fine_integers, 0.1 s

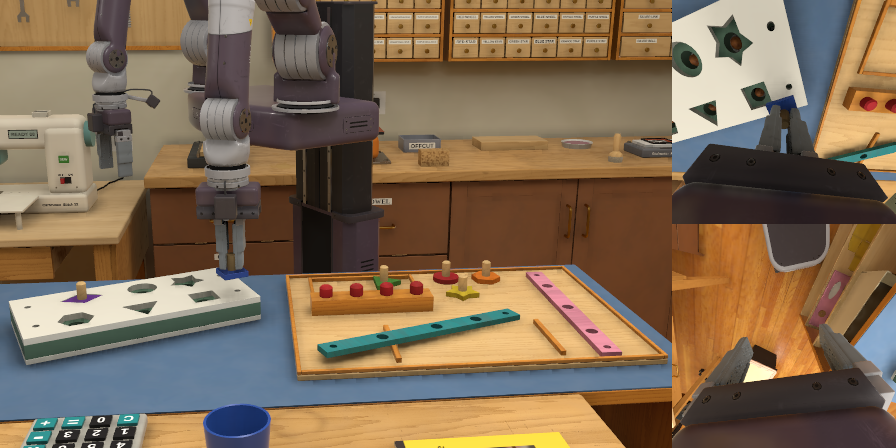R 324 -133 167, 0 0 -100, 0 100 0, 94. L 344 392 105, 0 1 -100, -80 60 1, 14. Base. Camera 925 1455 501, -57 -77 -27, -80 60 0
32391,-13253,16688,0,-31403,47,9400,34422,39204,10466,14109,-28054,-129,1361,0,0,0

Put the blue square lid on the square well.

32387,-13282,16679,2,-31408,18,9400,37632,36778,9099,13961,-28128,-13,0,-2,0,2
